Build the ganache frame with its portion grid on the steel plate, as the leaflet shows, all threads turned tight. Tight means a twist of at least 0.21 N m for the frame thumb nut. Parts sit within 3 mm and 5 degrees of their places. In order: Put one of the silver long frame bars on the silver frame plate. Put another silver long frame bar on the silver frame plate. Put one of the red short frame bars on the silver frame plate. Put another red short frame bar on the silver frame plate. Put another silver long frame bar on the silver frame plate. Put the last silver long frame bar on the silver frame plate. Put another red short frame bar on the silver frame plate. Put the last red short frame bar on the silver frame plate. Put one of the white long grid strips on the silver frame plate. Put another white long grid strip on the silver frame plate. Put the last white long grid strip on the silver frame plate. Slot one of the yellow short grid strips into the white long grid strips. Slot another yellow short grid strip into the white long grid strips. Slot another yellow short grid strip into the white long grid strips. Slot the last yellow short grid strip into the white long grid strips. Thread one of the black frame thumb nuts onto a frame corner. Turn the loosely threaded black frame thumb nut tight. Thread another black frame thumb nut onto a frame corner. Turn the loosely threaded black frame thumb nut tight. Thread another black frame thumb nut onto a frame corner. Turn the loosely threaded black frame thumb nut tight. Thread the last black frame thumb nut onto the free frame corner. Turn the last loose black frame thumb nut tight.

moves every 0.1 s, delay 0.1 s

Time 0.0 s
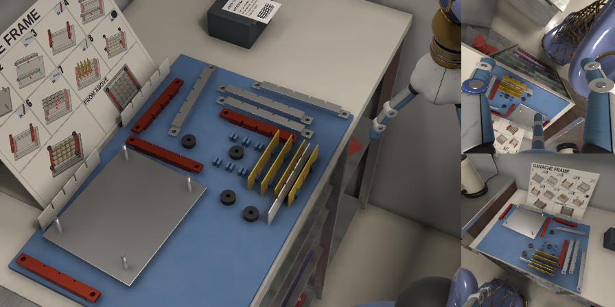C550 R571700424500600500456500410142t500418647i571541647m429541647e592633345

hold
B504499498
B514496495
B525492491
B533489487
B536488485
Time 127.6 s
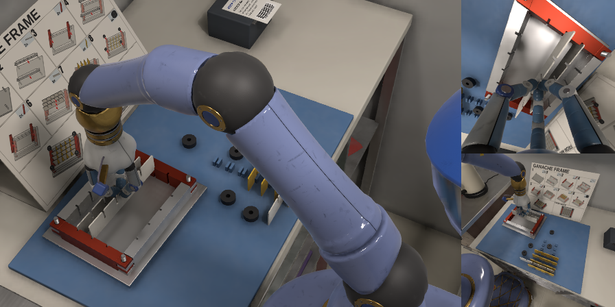C550 R445754436502600498415503553000t500490647i506504646m494504646e498650393

R500505500
R501505500
R501505500
R500504500
R500504500
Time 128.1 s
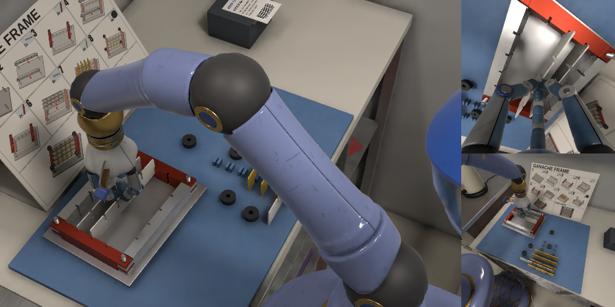C550 R445757436502600498415503553000t500490647i506504646m494504646e497651394

R500505500
R500505500
R500505500
R500504500
R500503500
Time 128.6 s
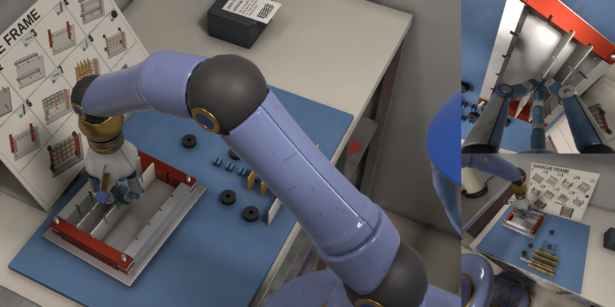C550 R445759436502600498415503553000t500490647i506504646m494504646e496651394

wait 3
Rt500506497i493496496m507496496
R501499500t500501500i499500500m501500500
Rt500499500i501500500m499500500
Rt500498500i501500500m499500500
Rt500498499i502501499m498500499
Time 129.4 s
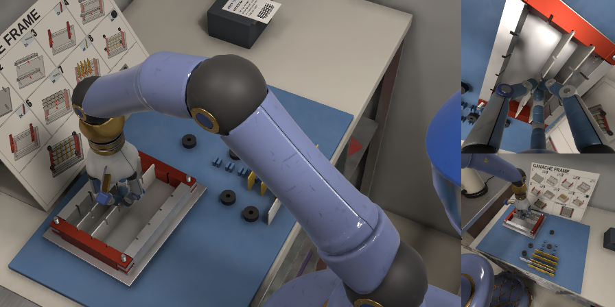C550 R445759436502600498415503553003t500489647i507505647m493505647e496652395

Rt500498499i502501499m498501499
Rt500494500i507504500m493503500
Rt500495500m493503500
Rt500497500
hold
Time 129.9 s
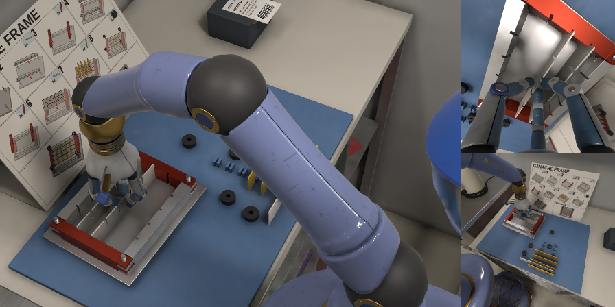C550 R445759436502600498415503553016t500483647i513508647m487507646e496652395

Rm499501501
hold
R500497500
R500494500e499499496
R500487500t500498500i502501500m499501500
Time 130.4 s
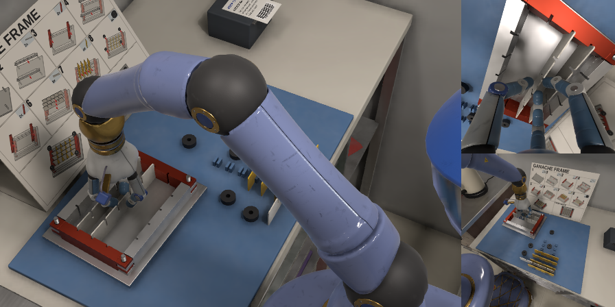C550 R445759436502600498415503553018t500483646i514509647m485509647e496651394

R500479500
R512477500
R534481498500499500500
R552487498
R563493497500498500500
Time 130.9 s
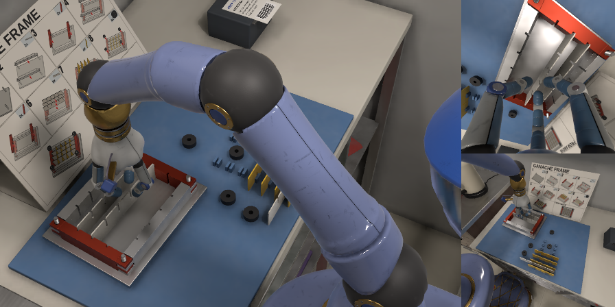C550 R454749436501600498415502553022t500481646i516510647m484509647e506642390

R566498497500498500500
R567500497500498500500
R567500497500497500500
R567499496
R564501496500498500500
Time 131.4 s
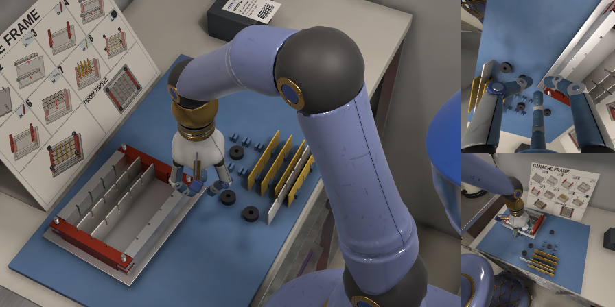C550 R489748434500600500413500549022t500481646i516510647m484509647e527632384

R560505497
R547511498500499499500
R527516499
R512515500
R504508500
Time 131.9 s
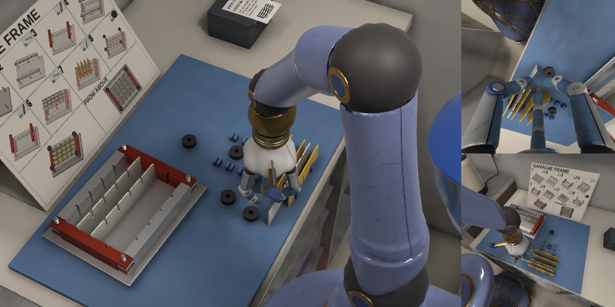C550 R512754433499600500412500547022t500481646i516510647m484509647e534630384

hold
hold
hold
R501507500
R501513499
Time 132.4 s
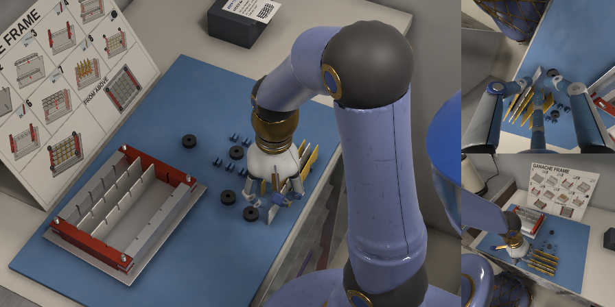C550 R513755433500600500412500547022t500481646i516510647m484509647e533631385

R500516500
R500515500
R500511500
R500506500t500502500i497498500m503498500
Rt500505500i495497500m505497500
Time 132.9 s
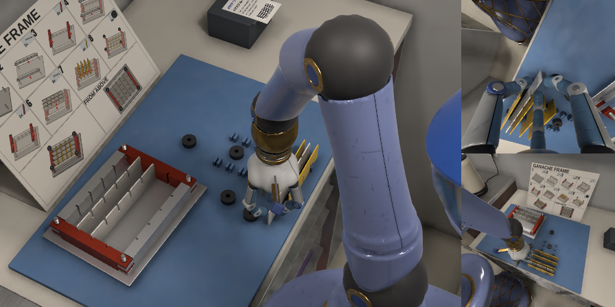C550 R513762432500600500412500548022t500481646i516510647m484509647e529633389

hold
R500500500t500505500i495496499m505497499
Rt500505500i495496499m505497499
Rt500505500i495497500m505497500
Rt500505500i496498500
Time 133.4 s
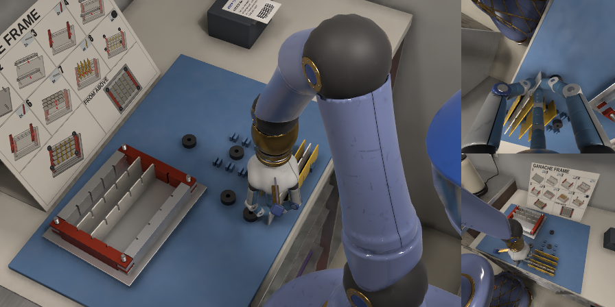C550 R513763432500600500412500548006t500488647i509505647m491505646e529633390

Rt500499500i499500500m504497500
Rt500503499i497497498m503497498
Rt500507496i492494494m508495494
Rt500512494i487492491m512493491
Ri487492491m513492491
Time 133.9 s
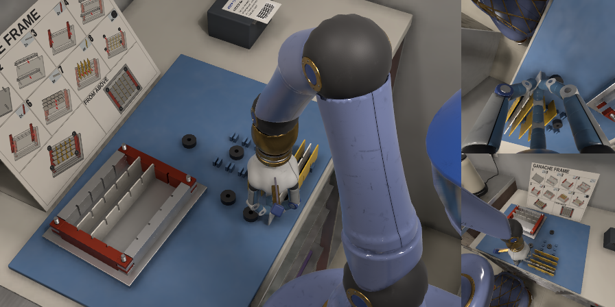C550 R513763432500600500412500547001t500490647i507504646m494504646e529633390

R500500499
R497500495
R494499490
R491499482
R488500476
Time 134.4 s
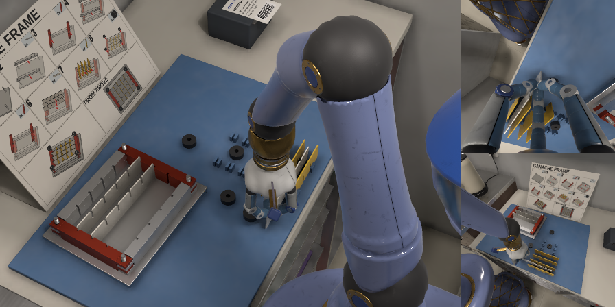C550 R511763429500600500412500548000t500490646i506504646m494504646e529632388

R487500474
R487500475
R490499480
R493499486t500508496i490494494m509494494
R497500492t500503499i497498498m503498498
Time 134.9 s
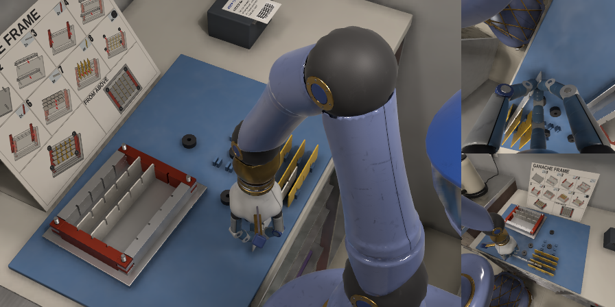C550 R505763417500600500412500548000t500490646i506504646m494504646e529631382

Rt500499500i501500500m499500500
Rt500499500i501501500m499501500
Rt500498500i502501500m498501500
R500500500501500500500t500498500i502501500
Rt500495499i505502500m495503500
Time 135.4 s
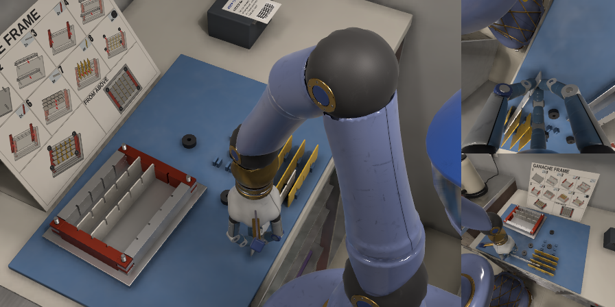C550 R504763416500600500412500548005t500487647i508505646m492505646e529631381

Ri505503500m494503500
hold
Ri503502501
R500499501t500500501
R502499505
